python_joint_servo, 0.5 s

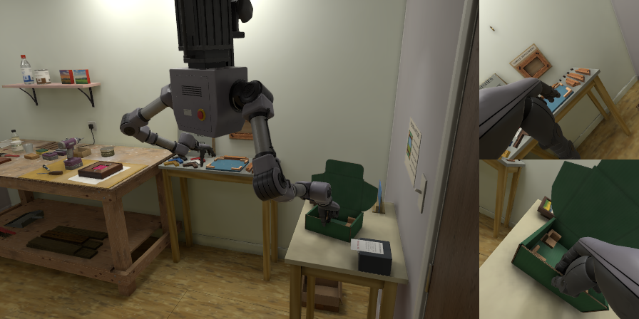R joints -37 33 111 24 -34 4, 283 -393 63, 0 0 -100, 99 16 0, 0, tips 15 40 123, 21 52 125, 5 52 125, -12 42 56, -28 39 51. L joints -50 50 115 -31 -28 85, 319 430 173, 26 4 -97, -95 -17 -26, 96, tips 15 12 123, 26 -105 124, 5 -106 125, -16 -106 122, -40 -102 103. Torso joints 748. Base. Camera -886 -1048 811, 67 67 -32, 70 -72 -4
right.servo_j([-0.650, 0.568, 1.939, 0.425, -0.602, 0.076])
right.gripper.move(0.000)
right.move_thumb(0.015, 0.040, 0.123)
right.move_index(0.021, 0.052, 0.125)
right.move_middle(0.005, 0.052, 0.125)
right.move_ring(-0.012, 0.042, 0.056)
right.move_little(-0.028, 0.039, 0.051)
left.servo_j([-0.868, 0.872, 2.013, -0.540, -0.480, 1.481])
left.gripper.move(0.096)
left.move_thumb(0.015, 0.012, 0.123)
left.move_index(0.026, -0.105, 0.124)
left.move_middle(0.005, -0.106, 0.125)
left.move_ring(-0.016, -0.106, 0.122)
left.move_little(-0.040, -0.102, 0.103)
torso.move(0.748)
base.move(0.000, 0.000, 0.000)

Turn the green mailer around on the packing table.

right.servo_j([-0.611, 0.321, 1.944, -0.032, -0.721, 0.500])
right.move_thumb(0.019, 0.070, 0.108)
right.move_index(0.020, 0.036, 0.118)
right.move_middle(0.005, 0.036, 0.116)
right.move_little(-0.027, 0.039, 0.052)
left.servo_j([-0.869, 0.873, 2.012, -0.541, -0.480, 1.483])
